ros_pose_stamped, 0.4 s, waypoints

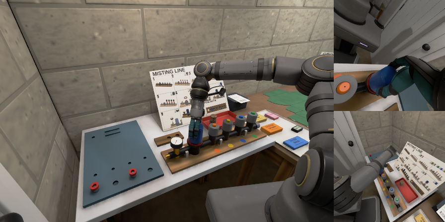R 358 173 940, 0 1 -100, -87 50 1, 59, tips 13 4 105, 20 75 105, 6 75 105. Camera -81 320 1283, 86 -8 -50, -11 -99 -3
pose: {position: {x: 0.3585, y: 0.1733, z: 0.9397}, orientation: {x: -0.500, y: 0.866, z: 0.004, w: 0.001}}
gripper: {position: 0.0592}
thumb: {thumb_x: 0.0131, thumb_y: 0.0035, thumb_z: 0.1047}
index: {index_x: 0.0202, index_y: 0.0752, index_z: 0.1054}
middle: {middle_x: 0.0056, middle_y: 0.0754, middle_z: 0.1053}

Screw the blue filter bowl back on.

pose: {position: {x: 0.3590, y: 0.1738, z: 0.9407}, orientation: {x: -0.655, y: 0.755, z: 0.002, w: -0.001}}
gripper: {position: 0.0415}
thumb: {thumb_x: 0.0132, thumb_y: 0.0189, thumb_z: 0.1037}
index: {index_x: 0.0197, index_y: 0.0668, index_z: 0.1050}
middle: {middle_x: 0.0056, middle_y: 0.0666, middle_z: 0.1044}
